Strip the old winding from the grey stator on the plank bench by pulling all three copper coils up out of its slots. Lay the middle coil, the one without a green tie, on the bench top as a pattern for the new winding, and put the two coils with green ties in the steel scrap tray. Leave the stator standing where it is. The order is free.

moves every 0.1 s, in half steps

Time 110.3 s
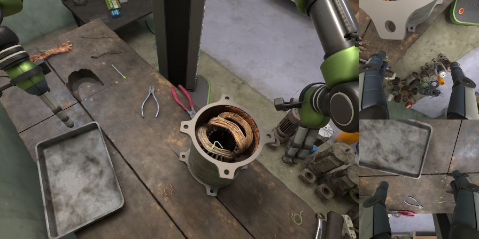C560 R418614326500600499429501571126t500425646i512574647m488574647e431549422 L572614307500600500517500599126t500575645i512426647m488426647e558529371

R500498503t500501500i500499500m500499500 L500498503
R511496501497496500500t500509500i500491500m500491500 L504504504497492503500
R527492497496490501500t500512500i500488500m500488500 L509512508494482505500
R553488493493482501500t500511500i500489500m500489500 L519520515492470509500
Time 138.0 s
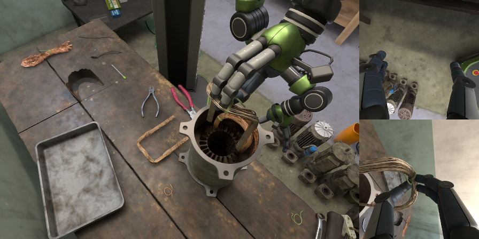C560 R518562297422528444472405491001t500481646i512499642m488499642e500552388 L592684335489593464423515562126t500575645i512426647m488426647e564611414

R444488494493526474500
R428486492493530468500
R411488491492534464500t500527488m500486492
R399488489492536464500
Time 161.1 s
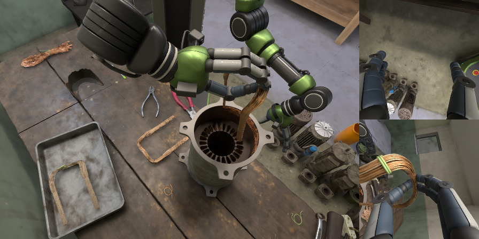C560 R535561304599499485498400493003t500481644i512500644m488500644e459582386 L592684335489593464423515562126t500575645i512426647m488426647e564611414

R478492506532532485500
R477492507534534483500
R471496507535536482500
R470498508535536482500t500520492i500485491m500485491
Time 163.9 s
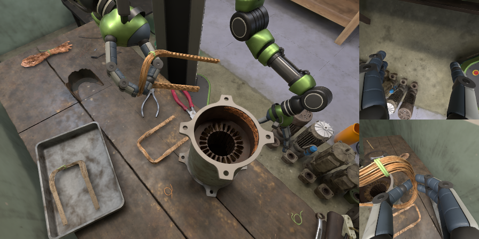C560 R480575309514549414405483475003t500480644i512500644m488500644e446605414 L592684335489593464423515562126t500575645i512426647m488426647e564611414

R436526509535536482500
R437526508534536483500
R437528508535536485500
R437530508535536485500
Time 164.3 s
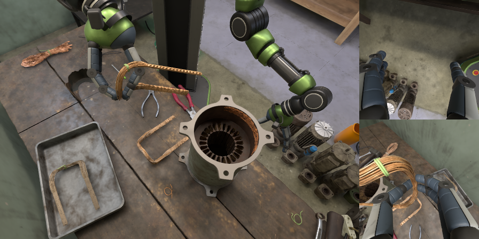C560 R470580310503564423400495492003t500480644i512500644m488500644e445605413 L592684335489593464423515562126t500575645i512426647m488426647e564611414

R437530508535536482500
R437532508535536482500
R439532509535536482500
R439534509534536483500t500519493i500484491m500483490
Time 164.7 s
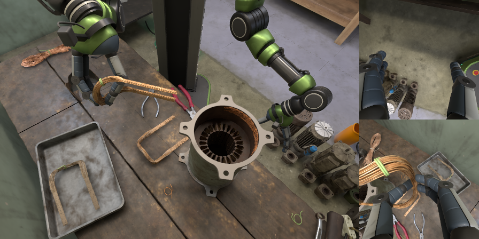C560 R460585312495577437401504512003t500480644i512500644m488500644e442604410 L592684335489593464423515562126t500575645i512426647m488426647e564611414

R440536508535536485500
R440538508535536485500
R442540507536536484500
R442542507535536482500
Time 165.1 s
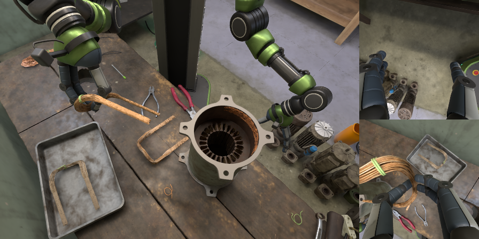C560 R451592313492589454406508533003t500479644i512499643m488500643e440603408 L592684335489593464423515562126t500575645i512426647m488426647e564611414

R443544505535536482500
R444544507534536483500
R447546507534536483500
R449548506534536483500
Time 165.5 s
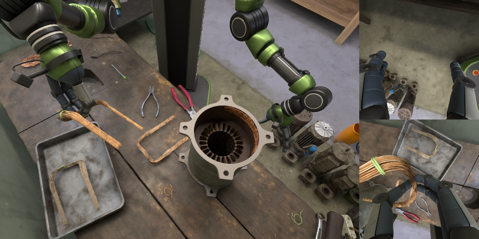C560 R442600314493596474415508552003t500479644i512499643m488500643e437601406 L592684335489593464423515562126t500575645i512426647m488426647e564611414

R450552507534536483500
R452554506534534483500
R454556506534534483500
R456560505534536483500
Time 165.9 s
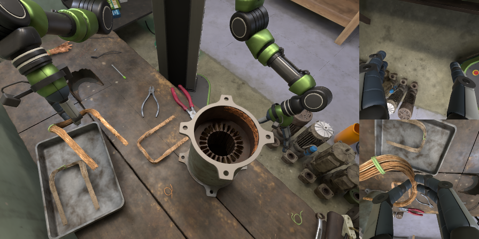C560 R435609315499600493427504568003t500479645i512499643m488499643e433600404 L592684335489593464423515562126t500575645i512426647m488426647e564611414

R459562505534536483500
R461566505534536483500
R466568504534536483500t500521491i500486491
R469572504534536483500
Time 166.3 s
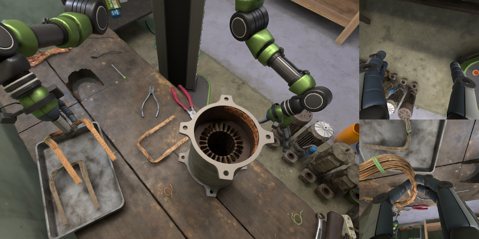C560 R430618316507599510440496580003t500479645i512499643m488499643e430598402 L592684335489593464423515562126t500575645i512426647m488426647e564611414

R471576504534536483500
R476580503534534483500
R480582505529532485500
R484586503523526487500
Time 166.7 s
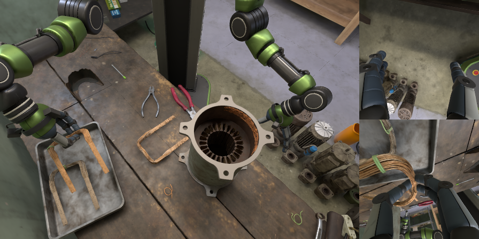C560 R426633316521594527457484589003t500479645i512499643m488499643e427596399 L592684335489593464423515562126t500575645i512426647m488426647e564611414

R490592504515518492500
R494592503507510496500
R497584503
R500570503
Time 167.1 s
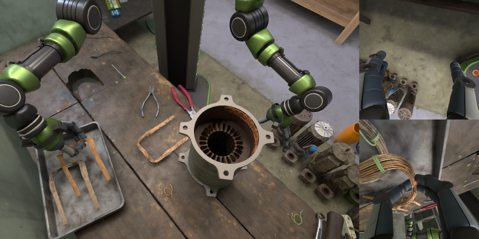C560 R425647316525592531462480590003t500479645i512499643m488499643e426595399 L592684335489593464423515562126t500575645i512426647m488426647e564611414

R500552503
R500536503
hold
hold
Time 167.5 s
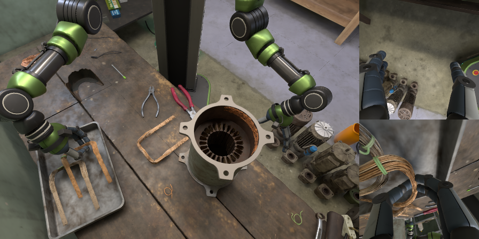C560 R425653317525592531462480590003t500479644i512499643m488499643e426596399 L592684335489593464423515562126t500575645i512426647m488426647e564611414

hold
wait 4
R500500500
hold
hold
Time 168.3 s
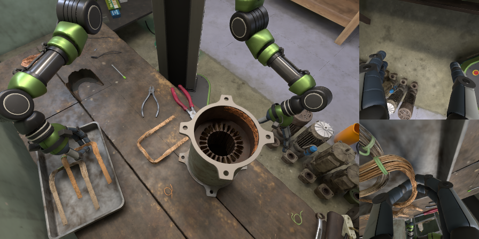C560 R425654316525592530462480591003t500479644i512499643m488499643e426596399 L592684335489593464423515562126t500575645i512426647m488426647e564611414

R501498501
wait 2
R499496501t500511497i500492496m500492496
R499494501t500499500i500499500m500499500
R499490501t500499500i500501500m500501500
R497486500t500498500i500503500m500503500
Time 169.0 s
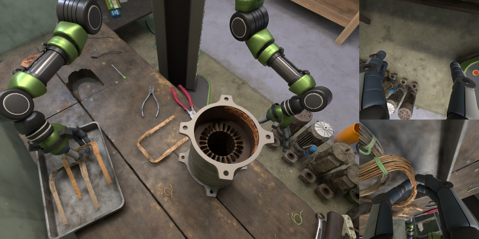C560 R425653316525592530462480591006t500477645i512500644m488500644e426596399 L592684335489593464423515562126t500575645i512426647m488426647e564611414

R496476498t500498500i500504500m500504500
R495466497t500492500i500514501m500514501
R492448494t500483500i500522502m500522502
R492430494t500480501i500527503m500527503
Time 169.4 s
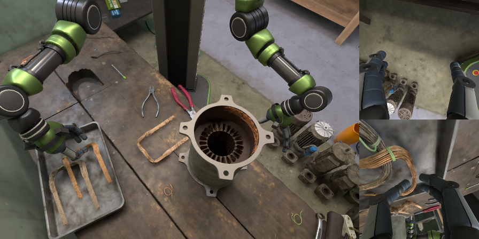C560 R424650316525592530462480591019t500472645i512508644m488508644e426595398 L592684335489593464423515562126t500575645i512426647m488426647e564611414

R495410510t500487501i500525502m500525502
R501400531t500496500
R503394548t500502500i500509500m500509500
R504396553t500504500m500504500
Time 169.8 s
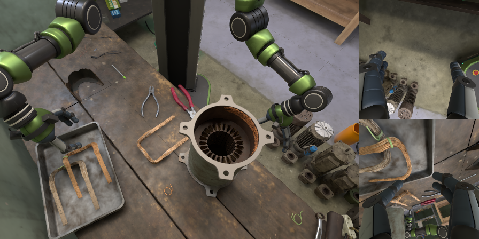C560 R424634318525592530463481591061t500458646i512536647m488536647e425596400 L592684335489593464423515562126t500575645i512426647m488426647e564611414

R504408547
R505424541i500501500
R503446530m500501500
R502462520
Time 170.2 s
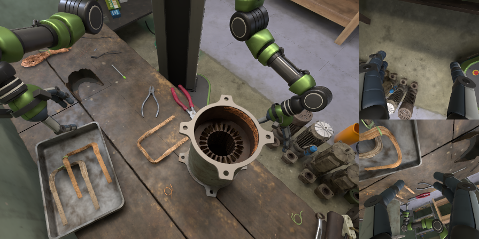C560 R425621325525592530463481591060t500460646i512537647m488537647e426597402 L592684335489593464423515562126t500575645i512426647m488426647e564611414

R501478513
hold
hold
hold
